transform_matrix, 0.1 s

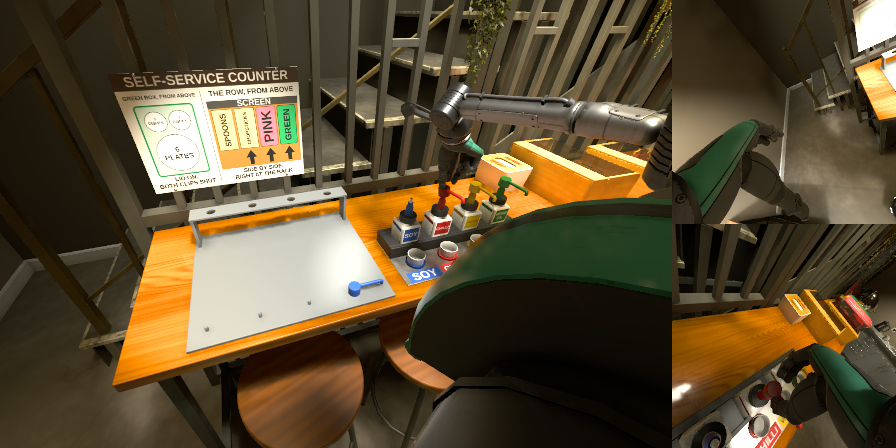R 320 -704 192, 0 0 -100, -1 -100 0, 28, tips 15 25 124, 24 68 125, 6 68 125, -10 40 65, -21 39 58. L 325 375 537, 0 0 -100, -100 0 0, 96, tips 15 12 123, 21 -106 124, 4 -106 125, -13 -107 122, -28 -104 102. Base. Head -45 36. Camera 67 -62 524, 57 -57 -59, -71 -71 1
right matrix: 1.000 -0.005 -0.005 0.320 -0.005 -1.000 -0.003 -0.704 -0.005 0.003 -1.000 0.192; gripper: 0.028; thumb: 0.015 0.025 0.124; index: 0.024 0.068 0.125; middle: 0.006 0.068 0.125; ring: -0.010 0.040 0.065; little: -0.021 0.039 0.058
left matrix: -0.001 -1.000 -0.002 0.325 -1.000 0.001 0.001 0.375 -0.001 0.002 -1.000 0.537; gripper: 0.096; thumb: 0.015 0.012 0.123; index: 0.021 -0.106 0.124; middle: 0.004 -0.106 0.125; ring: -0.013 -0.107 0.122; little: -0.028 -0.104 0.102
base: 0.000 0.000 0.000
head: -0.785 0.627

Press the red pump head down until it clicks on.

right matrix: 1.000 -0.005 -0.002 0.321 -0.005 -1.000 -0.003 -0.703 -0.002 0.003 -1.000 0.191; gripper: 0.023; thumb: 0.016 0.031 0.123; index: 0.024 0.066 0.124; middle: 0.006 0.067 0.125; little: -0.021 0.039 0.059
left matrix: -0.002 -1.000 -0.002 0.325 -1.000 0.002 0.000 0.375 0.000 0.002 -1.000 0.537
